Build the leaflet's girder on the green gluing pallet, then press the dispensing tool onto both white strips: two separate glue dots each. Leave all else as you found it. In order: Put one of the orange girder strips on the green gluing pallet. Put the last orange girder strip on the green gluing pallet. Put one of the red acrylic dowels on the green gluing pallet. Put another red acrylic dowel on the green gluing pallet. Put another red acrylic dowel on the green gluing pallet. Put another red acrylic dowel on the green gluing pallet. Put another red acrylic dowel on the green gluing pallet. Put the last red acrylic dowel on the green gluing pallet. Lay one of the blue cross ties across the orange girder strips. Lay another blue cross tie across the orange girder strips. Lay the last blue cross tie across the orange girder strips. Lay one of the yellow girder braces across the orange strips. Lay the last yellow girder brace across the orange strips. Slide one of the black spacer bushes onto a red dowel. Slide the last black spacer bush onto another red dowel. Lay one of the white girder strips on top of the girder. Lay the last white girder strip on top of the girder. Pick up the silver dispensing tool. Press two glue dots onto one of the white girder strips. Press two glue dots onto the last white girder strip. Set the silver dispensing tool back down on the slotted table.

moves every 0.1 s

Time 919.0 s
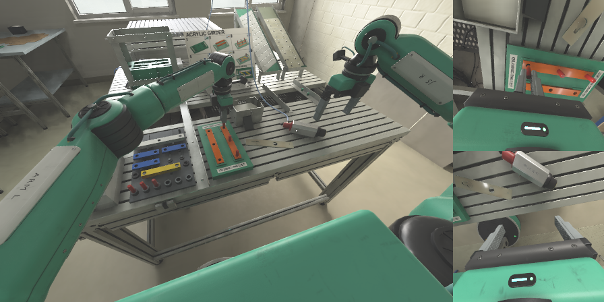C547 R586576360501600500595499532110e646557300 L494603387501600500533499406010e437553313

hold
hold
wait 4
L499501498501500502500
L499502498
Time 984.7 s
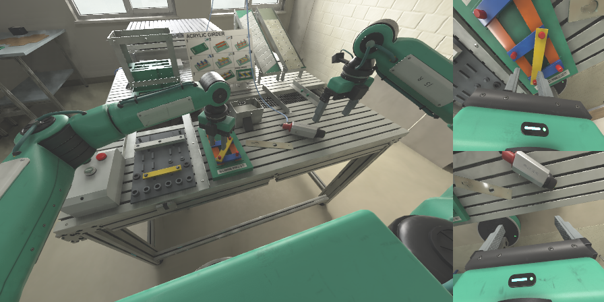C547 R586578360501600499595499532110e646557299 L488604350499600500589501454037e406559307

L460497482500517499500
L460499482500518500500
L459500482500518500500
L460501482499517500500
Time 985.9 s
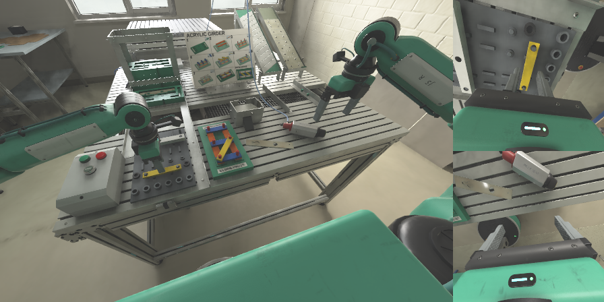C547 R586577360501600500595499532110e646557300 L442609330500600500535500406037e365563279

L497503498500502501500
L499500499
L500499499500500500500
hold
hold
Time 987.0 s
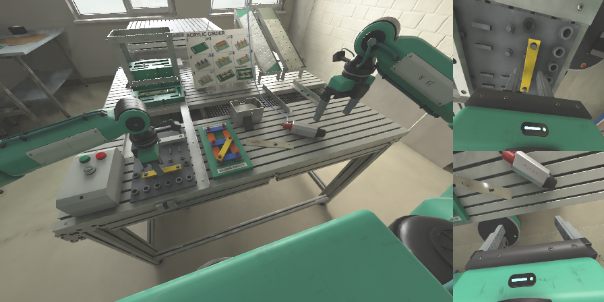C547 R586577360501600500595499532110e646557300 L441612330499600500532500405037e364564278

L500511500
L500506499
hold
hold
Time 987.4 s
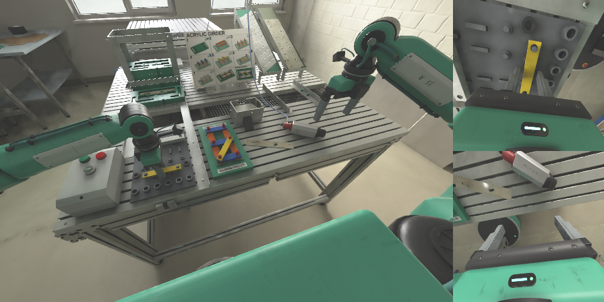C547 R586577360501600500595499532110e646557300 L442615330499600500532500405037e364566278

L499499499500500500463
hold
hold
hold
L500498499
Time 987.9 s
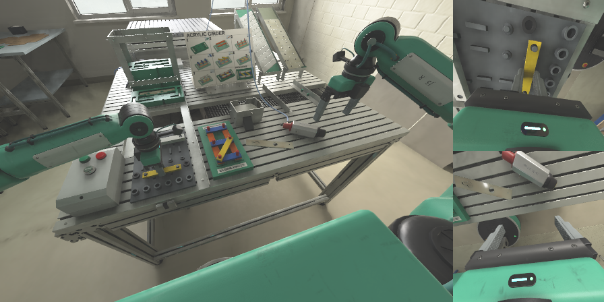C547 R586577360501600500595499532110e646557300 L442615330499600500532500405021e364566278

L500492499
L501485500
L505480504500496499500e506488507
L512478510501491499500
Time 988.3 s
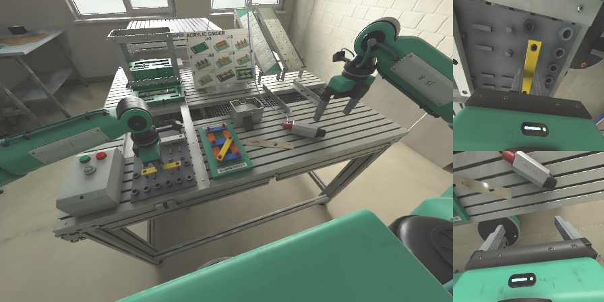C547 R586577360501600500595499532110e647557300 L443610331499600499534500406021e365563279

L522480518500487500500
L530484525500485500500
L534487530500483500500
L535490531501482500500
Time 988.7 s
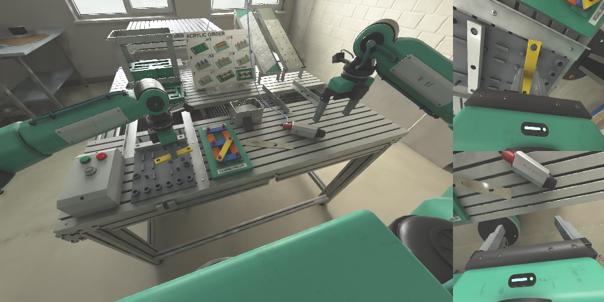C547 R586578360501600499595499532110e646557299 L454604341499600499554500416021e377560291

L535491530501483500500
L536493530501483499500
L536495531501482499500e541493523
L535496532500482500500
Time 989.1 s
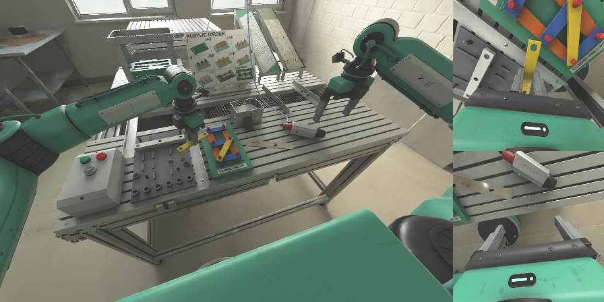C547 R586578360501600500595499532110e646557300 L468601353500600499572500430021e394557302

L536496532500483500500
L536498531501483499500
L533501528501484499500
L528504525501485500500
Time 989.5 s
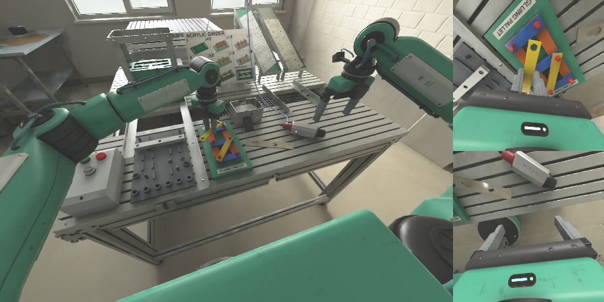C547 R586577360501600500595499532110e646557300 L484601369500600499589499454021e413556309

L518507517501490500500
L509508508501494500500
L502505502
hold
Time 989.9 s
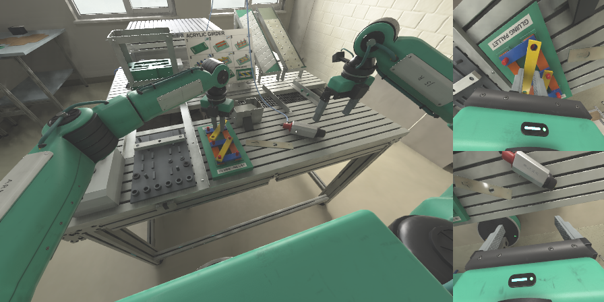C547 R586577360501600500595499532110e646557300 L490604374500600499593500463021e421557311

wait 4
L499499499
hold
hold
hold
L499500498501498500500
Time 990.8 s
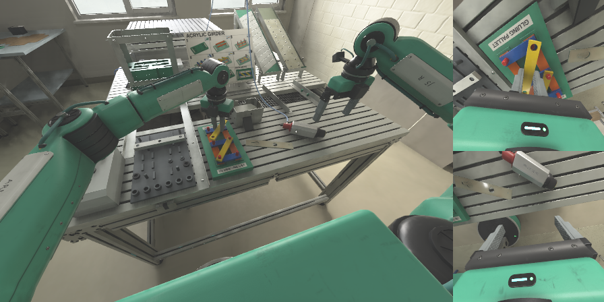C547 R586577360501600500595499532110e646557300 L490604374500600500593500463021e421557311

L499502498501496500500
L499503498
L499504499
L499505499
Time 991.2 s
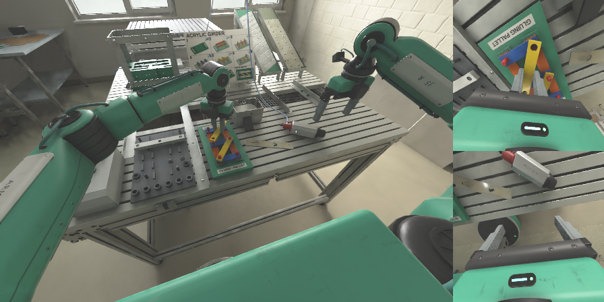C547 R586577360501600500595499532110e646557300 L489606374500600500594500467021e420558311

L499505499
L499505498
L499505498
L499504499
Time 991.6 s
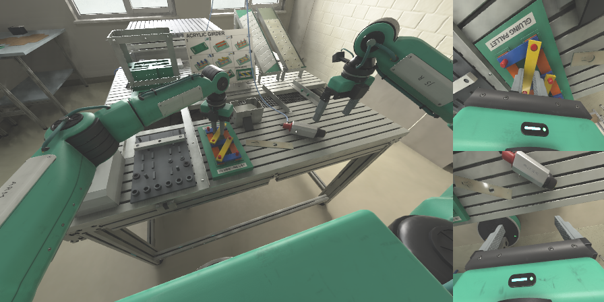C547 R586577360501600500595499532110e646557300 L489608374500600500594500466021e420559311

L500504499e502500500
L500505499
L500504499
L499502499
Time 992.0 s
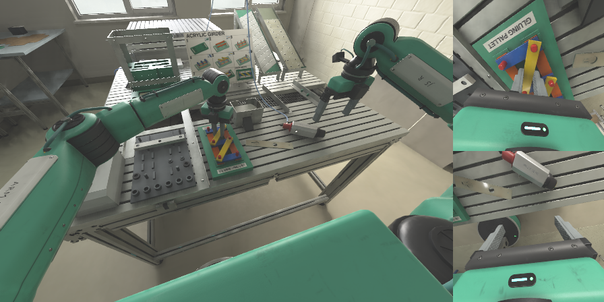C547 R586577360501600500595499532110e646557300 L490610374500600500594500466021e420560311

hold
hold
L499500499501500500512
hold
hold
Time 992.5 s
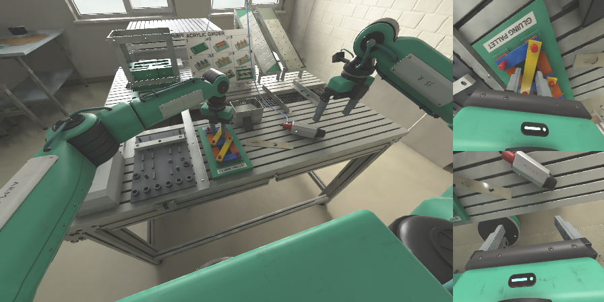C547 R586577360501600499595499532110e646557300 L489611374500600501594500466033e420560311

hold
L500494498
L500487498
L495483494500499500500
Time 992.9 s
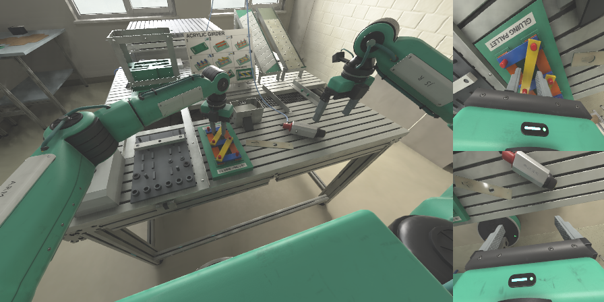C547 R586577360501600499595499532110e646557300 L490608374500600501594501466033e420559311

L487485485500497500500
L477489474500494500500
L468494464499492499500e456500488
L463499458499491499500
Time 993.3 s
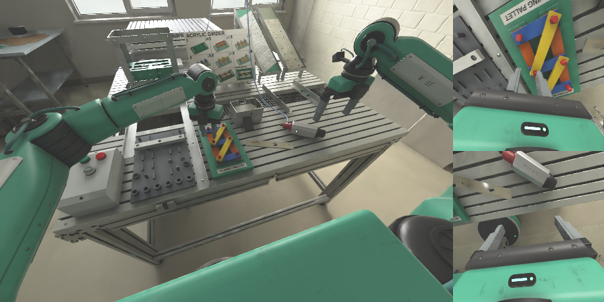C547 R586577360501600499595499532110e646557300 L479604362500600501597500476033e406557307

L462502457499491500500
L463506457499492500500
L465510459499492500500
L471513466499493500500
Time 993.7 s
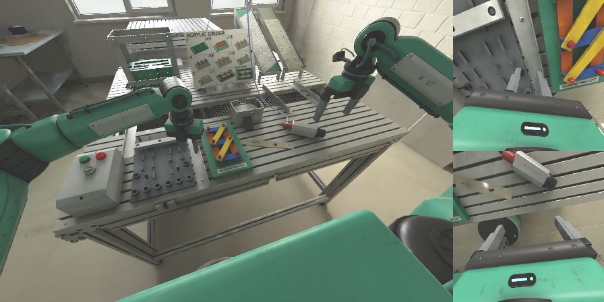C547 R586577360501600500595499532110e646557300 L464607345501600501599500488033e386561297

L480514477499494500500
L490512488
L496506495
hold
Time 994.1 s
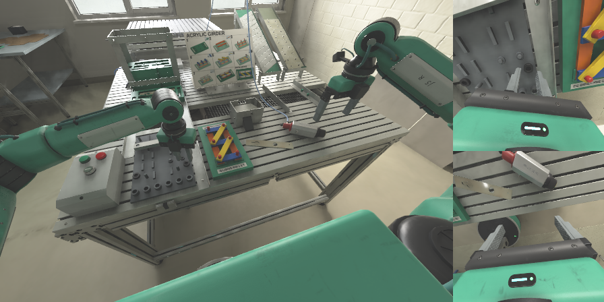C547 R586577360501600499595499532110e646557300 L461611340501600500600499492033e380564293

hold
L500499499500499500500
hold
hold
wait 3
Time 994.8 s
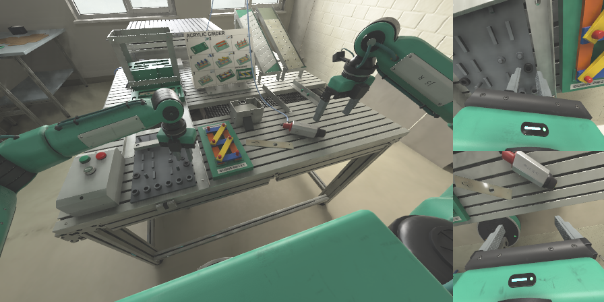C547 R586577360501600500595499532110e646557300 L461611340501600500600499492033e380564293

L499506499500500501500
L499513499
L500516498
L499513499e501504500
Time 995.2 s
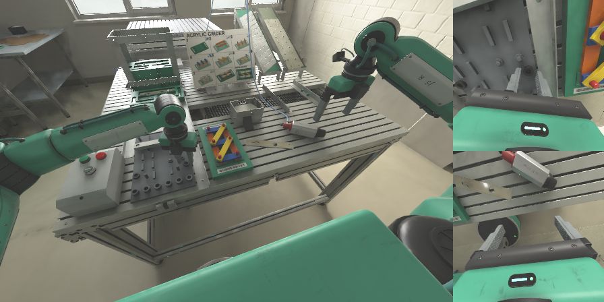C547 R586577360501600500595499532110e646557300 L461615340500600500600500492033e380566293

L499507499
hold
hold
L499499499500500500467
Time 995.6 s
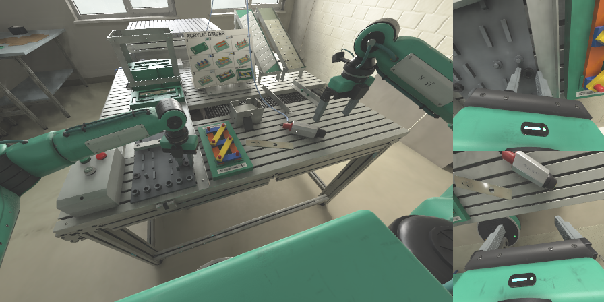C547 R586577360501600500595499532110e646557300 L461618340500600500600500492033e380567293

hold
hold
hold
L500498499
L500492499
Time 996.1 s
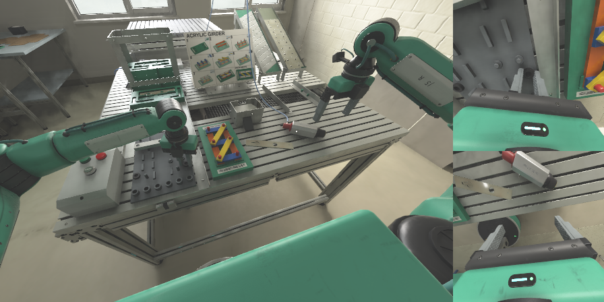C547 R586577360501600500595499532110e646557300 L461618340499600500600501492022e380567293

L501484499
L508477500
L517474501
L531476502
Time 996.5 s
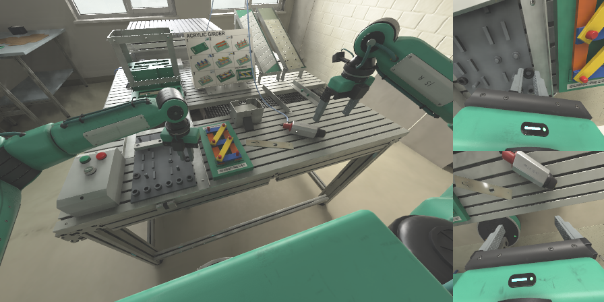C547 R586577360501600500595499532110e646557300 L465609341500600500600500492022e383563295

L542479504
L548484505
L550488505e545491521
L550491505e545493518
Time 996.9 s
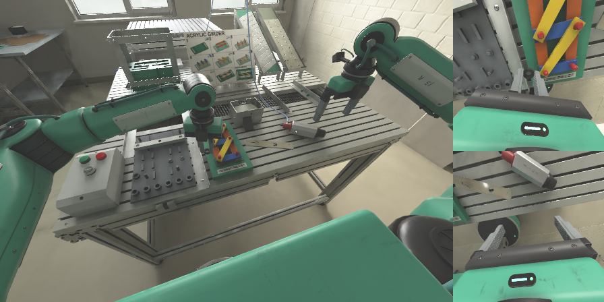C547 R586577360501600499595499532110e646557300 L481603343499600500600501492022e400558305

L549493505e544494515
L546497504
L540502503
L527506502
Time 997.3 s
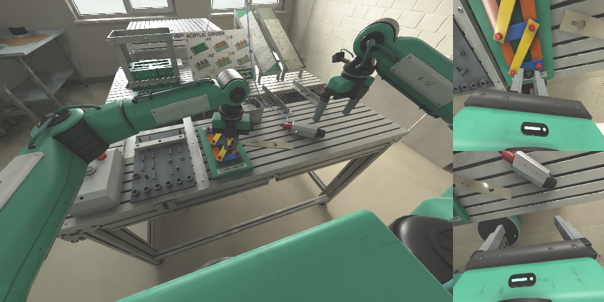C547 R586577360501600499595499532110e646557300 L504601346499600500600501493022e418557310

L514508501
L504506500
hold
hold
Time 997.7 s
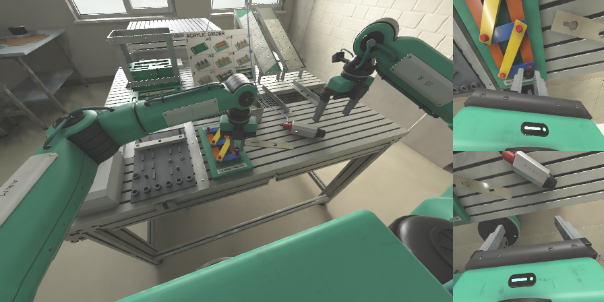C547 R586577360501600500595499532110e646557300 L508604347500600500600501493022e422558311

hold
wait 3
L500499499
L501500498
L502502498
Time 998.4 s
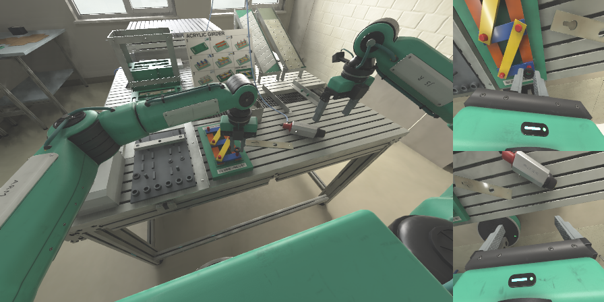C547 R586577360501600500595499532110e646557300 L508604347500600500600500492022e422558311

L501504499
L500505499
L499505499
L499504499
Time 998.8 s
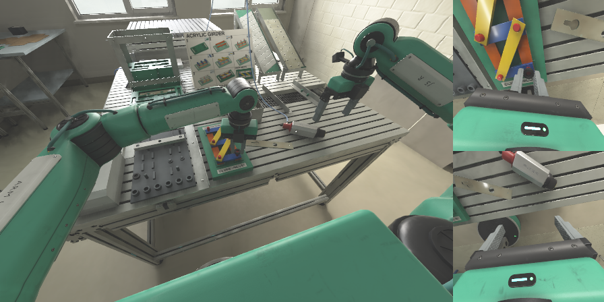C547 R586577360501600500595499532110e646557300 L508607347499600500600501492022e422560311

L499504499
L499504499
L500504499
L500504499
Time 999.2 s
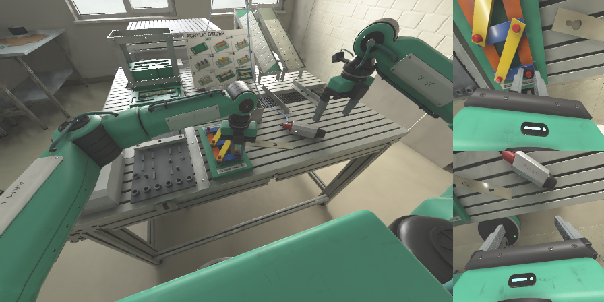C547 R586577360501600500595499532110e646557300 L508609347500600500600500492022e422561311

L500505499
L499504499
hold
hold
hold
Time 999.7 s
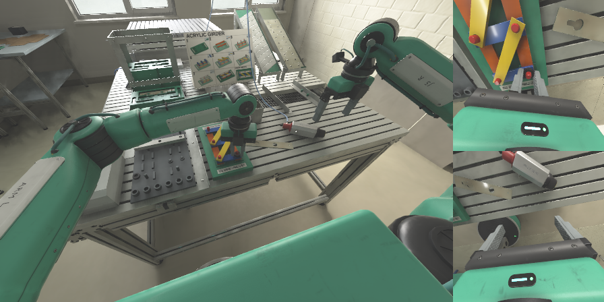C547 R586577360501600500595499532110e646557300 L508610347500600500600500492022e422562311

L499499498500500500513
hold
hold
hold
L500495499
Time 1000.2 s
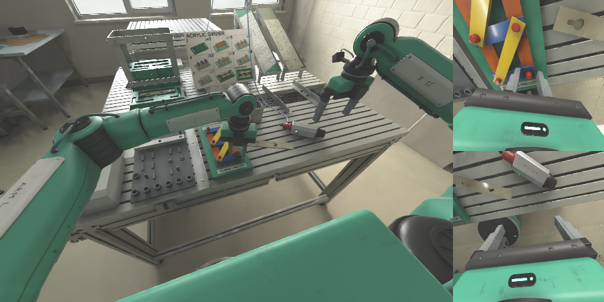C547 R586577360501600500595499532110e646557300 L508610347499600500600501492035e422562311

L500486499
L493481497500502499500
L480481494500505499500e481489497
L465483492501508500500
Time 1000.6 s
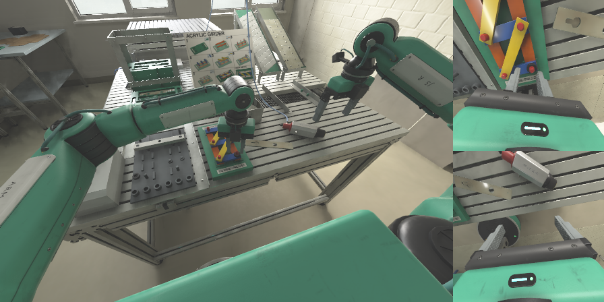C547 R586578360501600499595499532110e646557300 L505604346500600500599500489035e418559310

L453487490501510500500
L447492488500512500500
L445495487499512500500
L446497487499512500500
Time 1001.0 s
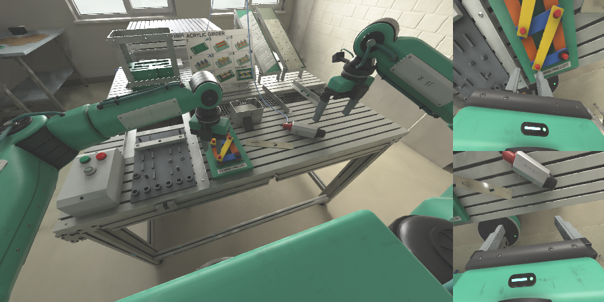C547 R586577360501600500595499532110e646557300 L484600341500600501596500473035e398558304

L445499487500511500500e453500476
L445501487500511500500
L445501487500512501500
L445503488500512501500
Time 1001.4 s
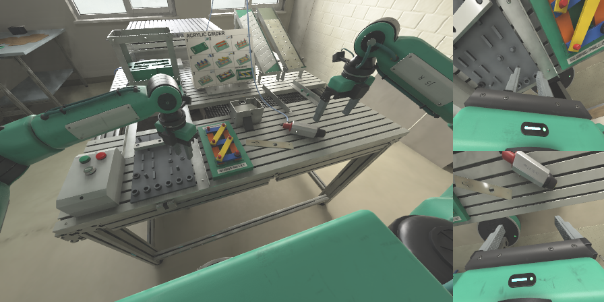C547 R586577360501600500595499532110e646557300 L460600335500600501590500456035e378558292

L445504488500511500500
L446505488499511500500
L446506487499512500500e466502463
L448510488500511500500e469503462
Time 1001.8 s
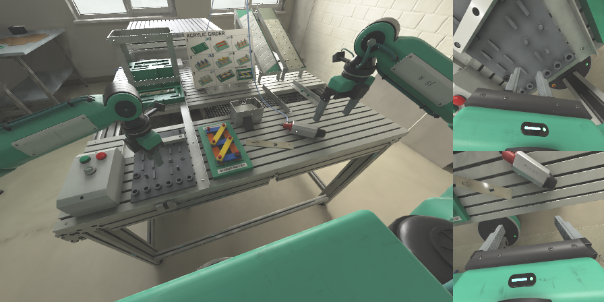C547 R586577360501600500595499532110e646557300 L440602331501600500582499443035e362561276

L450513489500511500500e472505462
L460515490500509500500
L474516493500507501500
L487512497500504501500
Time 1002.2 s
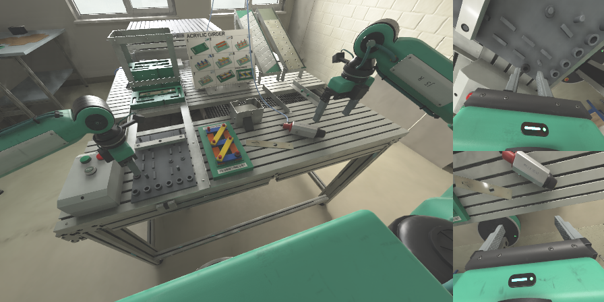C547 R586577360501600500595499532110e647557300 L421610326501600500572499431035e353564262

L495506499
L499501499
hold
hold
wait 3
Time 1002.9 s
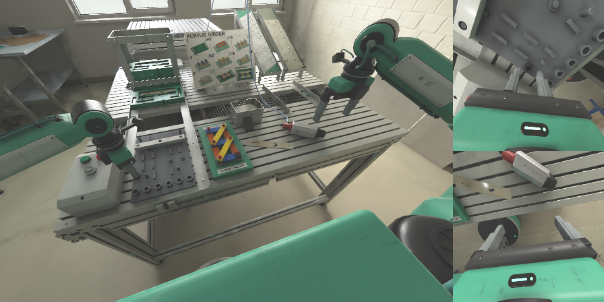C547 R586578360501600500595499532110e647557300 L419611326500600499571500430035e352564261

L499505499501505500500
L499512499501509500500
L499516499500507499500
L499515499
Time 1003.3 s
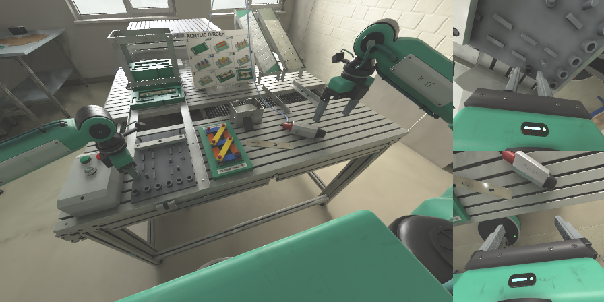C547 R586578360501600500595499532110e647557300 L419616326500600500565500424035e352566261

L500509499
hold
hold
L499499499501500500465
